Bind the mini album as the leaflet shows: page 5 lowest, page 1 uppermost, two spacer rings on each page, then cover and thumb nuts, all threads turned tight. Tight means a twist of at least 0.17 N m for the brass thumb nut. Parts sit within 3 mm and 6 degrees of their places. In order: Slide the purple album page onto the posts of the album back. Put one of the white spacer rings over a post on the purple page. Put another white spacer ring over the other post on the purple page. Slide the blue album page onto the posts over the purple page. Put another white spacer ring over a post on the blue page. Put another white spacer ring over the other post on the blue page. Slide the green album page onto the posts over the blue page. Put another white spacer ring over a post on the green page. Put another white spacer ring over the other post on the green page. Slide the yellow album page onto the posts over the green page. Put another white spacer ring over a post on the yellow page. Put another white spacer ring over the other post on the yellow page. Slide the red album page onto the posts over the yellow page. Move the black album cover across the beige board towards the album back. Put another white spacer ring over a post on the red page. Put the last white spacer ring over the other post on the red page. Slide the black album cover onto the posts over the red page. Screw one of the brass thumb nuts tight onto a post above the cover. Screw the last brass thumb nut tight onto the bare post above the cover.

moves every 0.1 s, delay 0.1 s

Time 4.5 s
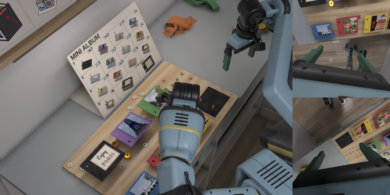C549 R576730492499600499418499443110e652693503 L524742418501600501582499557110e516696341

hold
B504499505
B514497518
B528495535
B541494549
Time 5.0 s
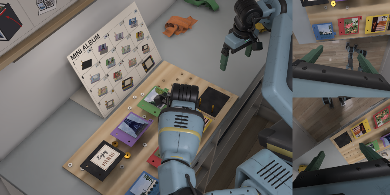C549 R569730493499600500421499439110e643693509 L521742416500600501579499561110e516696340

B549493559
B553492565
B553492565
B548493560
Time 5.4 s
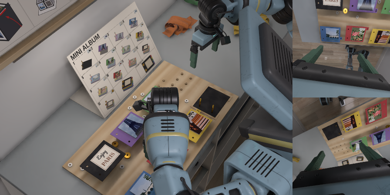C549 R543731497499600499432499427110e619693523 L508742414501600501568499574110e516696337

B539494549
B528495535
B514498518
hold
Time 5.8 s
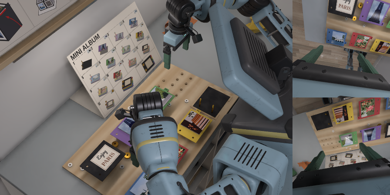C549 R522731497500600499443499418110e590693533 L498743410501600501557499582110e518696334

hold
hold
hold
hold
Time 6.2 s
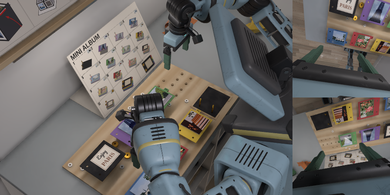C549 R522730496499600499443499418110e589693533 L499742409500600501557499582110e518696334

hold
hold
hold
hold
L499500498
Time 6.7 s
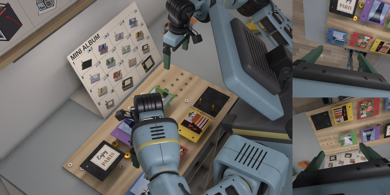C549 R522730496499600499443499418110e589693533 L499742409500600501557499582110e518696334

L498500495501499500500
L497500493502498500500e503505493
L496501492502498500500e505504492
L495501490502498500500e504507491
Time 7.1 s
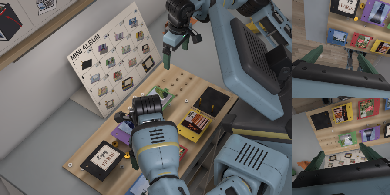C549 R522730496499600499443499418110e589693533 L498742407500600503555498583110e519698331

L495502488502498499500e504510489
L495503487502498499500e504512488
L494504487503498499500e504515487
L495505487504498499500e504517487
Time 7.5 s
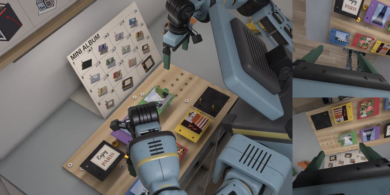C549 R522731496499600499443499418110e589693533 L496743402501600506553495585110e521702327

L495506487504498498500e504518487
L495508488504499498500e503520488
L496509489504500498500e501524489
L497510491504500497500e500525490
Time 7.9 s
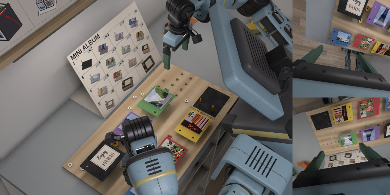C549 R522731496499600499443499418110e589693533 L493746396503599512551488585110e522710321

L497512494504501497500e498525493
L498513498505503497500e496527495
L499514501505504497500e494528498
L499514504504505498500e492527501
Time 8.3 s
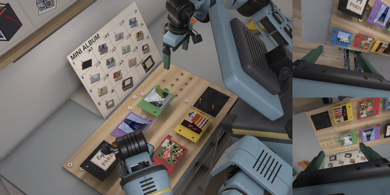C549 R522730496499600499443499418110e589693533 L492751393508598520552479583110e521722318

L500514508504507498500e490526503
L501513512504508498500e488525508
Re501500500 L502512515503509498500e485524511
L502511517503510499500e484522515
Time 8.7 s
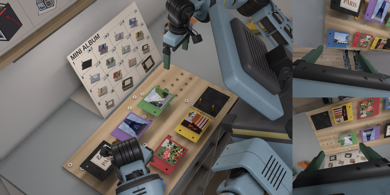C549 R522730496499600499443499418110e589693533 L492757397513596525559472576110e517734319

L502508521502512500500e481519517
L503507522501512500500e481514520
L504505523501512502500e482511521
L505504523500513502500e482508522
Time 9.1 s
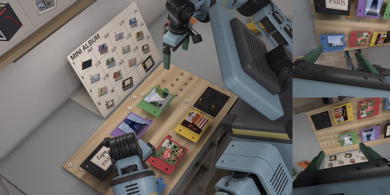C549 R522730496499600499443499418110e589693533 L493761405518595525570469564110e509742327

L505502522499513503500e482504524
L504500522498512504500e483499524
L505499522497512504500e483496526
L505498520497512505500e485494525
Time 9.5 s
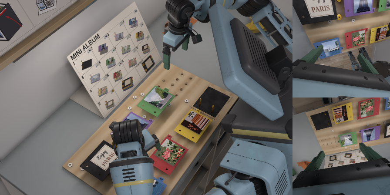C549 R522730496499600499443499418110e589693533 L495762415519596520583473550110e501744337

L505497518497511506500e488491521
L504496516497510506500e489490522
L503496514496509506500e490490521
L503496513496508506500e492488518
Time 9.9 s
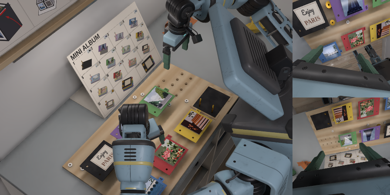C549 R522730496499600499443499418110e589693533 L496761423514598512592483536110e495740348

L502496512497508506500e494486517
L502496509496507505500e495487513
L502496507496506504500e496488512
L501496506497505504500e497490511
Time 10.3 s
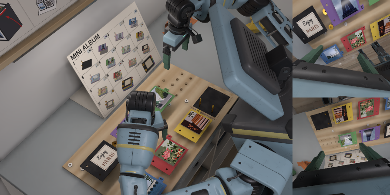C549 R522731496499600499443499418110e589693533 L497759429506600504597494524110e491733356

L501497505498503504500e498491509
L501498504498502503500
L500499503499502502500
L500499501
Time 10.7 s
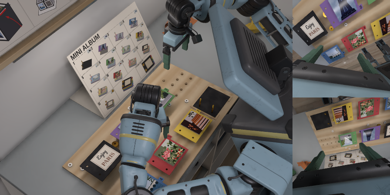C549 R522731496499600499443499418110e589693533 L498758430501600500598499520110e490731359

hold
L500500500
hold
hold
R495507503500499500460 L498501503500503500500e499496502
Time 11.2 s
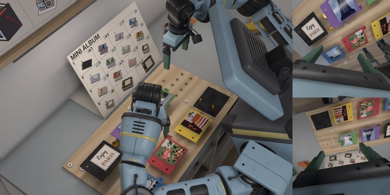C549 R522730496499600499443499418110e589693533 L498758431500600500598500519110e490731360

R489515506500497500460 L494503507499507500500e499496504
R481528511500495500460 L489507512499512500500e499496507
R473539515500494500460 L486510517500517500500e499492510
R468546518500492499460 L480512524500522500500e497494515
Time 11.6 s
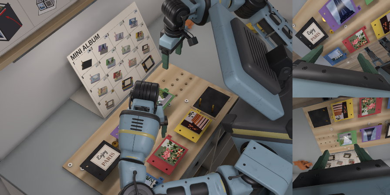C549 R516739500499600499447499415065e584700533 L494760435500600500600500505110e489728363

R466548519500491500469 L476514528500527500500
R466550520501491500500 L474517531499529500500
R467553519501492500500 L475518531499529500500
R469555517500492501500 L480520526500524500500
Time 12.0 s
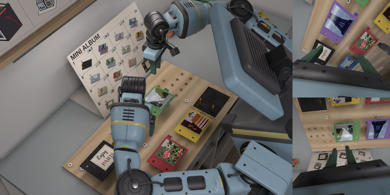C549 R501761508501600500459500409026e573714529 L484766447500600499594499465110e487730375

R474556515500493501500 L486522520500518500500
R483552510501496500500 L493524512500511500500
R491545505501498500500 L497523506500505501500
R496532501 L499517502501502501500e500504498
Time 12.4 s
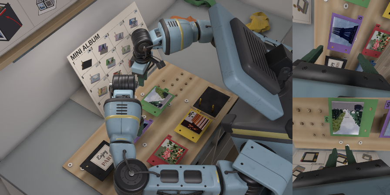C549 R492782513501600500466500406026e568726525 L478775454501600499583499444110e486734380

R499519500 L501511501
R500510500 L501506500
R500506500 L500504500
hold
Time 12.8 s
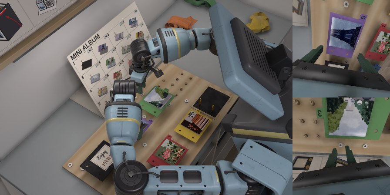C549 R491792513500600500467500406026e567731524 L478781455500600500582500443110e486736379

L500501500
hold
hold
hold
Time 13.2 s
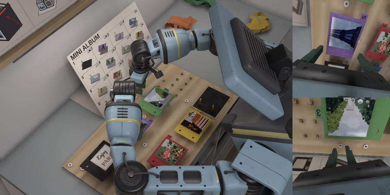C549 R491793513500600500467500406026e567732524 L478781455500600500582500443110e486736379

R502507501 L500506501
R504514501 L500513502500499500500
R503516501 L501515502
R501512500 L500512500
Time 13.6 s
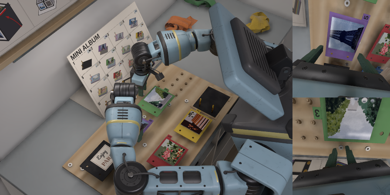C549 R492797513500600500467500406026e567733525 L478785455500600500583500444110e486737380

R500508500 L500508499
R500505500 L500505500
hold
L500500500
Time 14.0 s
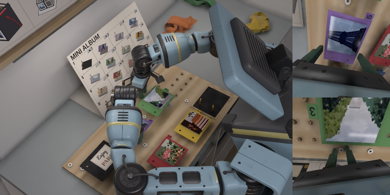C549 R492800513500600500467500406026e568735526 L478788455500600500583500444110e486739379

R500500500500500500483 L500500500500500500485
hold
L500500500
hold
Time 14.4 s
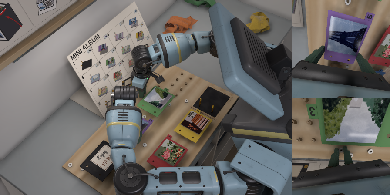C549 R492800513500600500467500406015e568735526 L478788455500600500583500444099e486739379

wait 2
R500492500 L500491500
R500483500 L503482501
R501471501 L515477508
R503460503500501500500 L529477516
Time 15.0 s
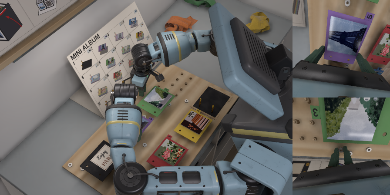C549 R492795513500600500467500406015e568731526 L479783456500600500583500444099e486737381

R509451508500503500500e510469509 L544484524e501488527
R516450512499505500500 L554492529
R526459521499508500500 L559497531
R534471528500510500500 L559499531
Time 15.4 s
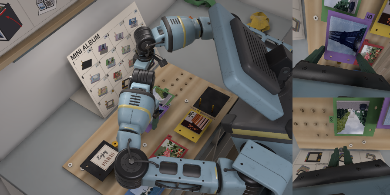C549 R495777517500600500463500407015e572721530 L496777465500600499583500444099e486734391

R540485533500512500500 L559501531e511495545
R542494535500513500500 L559500531
R543499536500514499500 L559500532501501500500
R543501536500514499500 L559500532
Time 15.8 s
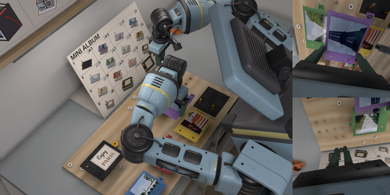C549 R512768531499600500447500415015e588715547 L522777480500600499583500444099e491732411

R542502535500513500500e544497526 L559501531
R540501533499513500500e542497521 L558501530e531495545
R534502527499511499500 L552502527
R526504521500508499500 L543503523
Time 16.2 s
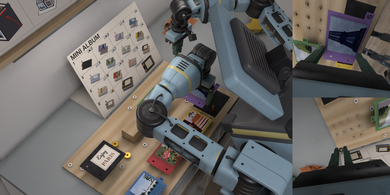C549 R530769547499600500430499428015e607714559 L548777494500600499582500443099e503731434

R515505514501505500500 L529504516
R508504508500503500500 L517504509
R504503503 L508504504
R502502501 L502503501501500500500
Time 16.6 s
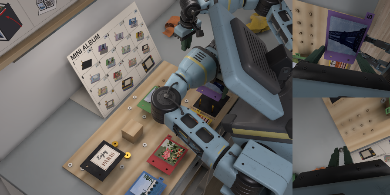C549 R538771554500600500424500435015e615715563 L562779502500600499582500443099e513732445

R500502500 L500502500
L500501500
hold
hold
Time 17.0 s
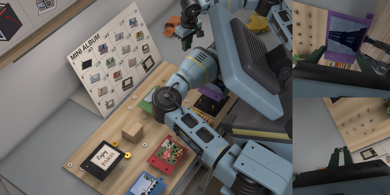C549 R538771554500600500424500435015e615716563 L562780503500600500582500443099e513732445

hold
L497505495
L494510490499500501500
L495514491
L497516495
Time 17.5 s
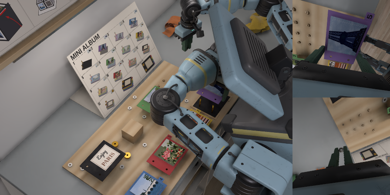C549 R538771554500600500424500435015e615716563 L561782500499600499582500443099e511733444

L499515498
L500513499e499502499
L500516500e500505500
L500522500
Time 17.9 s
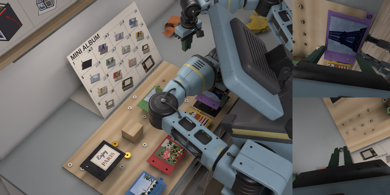C549 R538771554500600500424500435015e615716563 L561789499499600499582500443099e510737443

R500500500 L500521500
L500517500
L500510500
L500506500500499501510
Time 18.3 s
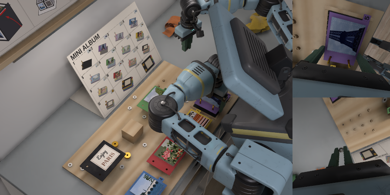C549 R538771554500600500424500435015e615716563 L561797499499600499582500443100e510741443

hold
hold
hold
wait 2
L500491500
